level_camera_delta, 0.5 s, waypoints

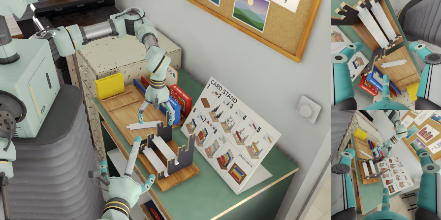R -89 651 548, 10 11 99, 96 -25 -7, 142, tips 0 -82 147, 71 41 147, -71 41 147. L -28 798 909, -4 100 -5, -88 -6 -48, 115, tips 0 66 147, 56 -32 146, -57 -33 147. Base. Camera 1017, 1 64 77, 100 -1 0

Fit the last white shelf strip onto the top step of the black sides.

R500500501500500500500t500500500m500500500 L469515588498587494464t500487500i481511499m519511499 B500500500
